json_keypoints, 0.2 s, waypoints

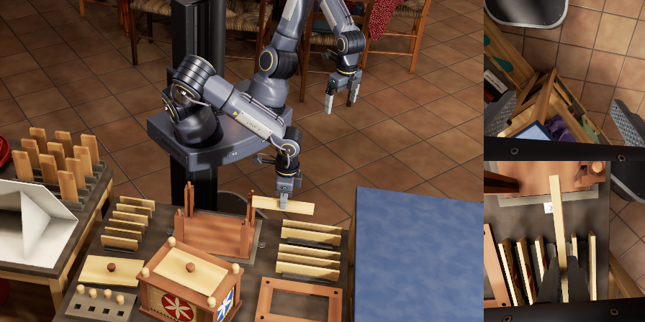R 490 -148 163, 1 0 -100, -66 75 0, 7. L 332 240 282, 0 0 -100, 0 100 0, 110. Base. Camera 1396 -1118 1350, -59 52 -62, 63 77 4
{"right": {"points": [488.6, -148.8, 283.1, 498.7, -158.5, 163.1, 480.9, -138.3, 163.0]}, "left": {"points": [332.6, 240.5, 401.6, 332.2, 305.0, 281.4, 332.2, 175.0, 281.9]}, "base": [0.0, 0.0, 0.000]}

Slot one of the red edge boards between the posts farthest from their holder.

{"right": {"points": [441.3, -177.7, 309.4, 447.7, -184.8, 189.4, 434.2, -169.3, 189.5]}, "left": {"points": [332.2, 240.1, 401.8, 332.0, 304.8, 281.6, 332.0, 174.8, 282.0]}, "base": [0.0, -0.2, 0.001]}
